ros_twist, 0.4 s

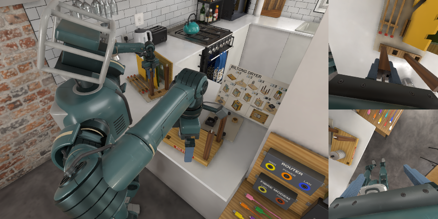R 357 -207 439, 0 0 -100, 0 -100 0, 110. L 231 594 192, 0 0 -100, 82 57 0, 24. Base. Camera 280 -595 899, 3 76 -65, 100 -4 0

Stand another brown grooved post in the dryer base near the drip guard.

right_twist: {linear: {x: 0.000, y: 0.000, z: 0.000}, angular: {x: 0.00, y: 0.00, z: 0.00}}
right_gripper: {position: 0.110}
left_twist: {linear: {x: 0.021, y: -0.029, z: 0.108}, angular: {x: 0.00, y: 0.00, z: 0.01}}
left_gripper: {position: 0.000}
cmd_vel: {linear: {x: 0.000, y: 0.000}, angular: {z: 0.000}}
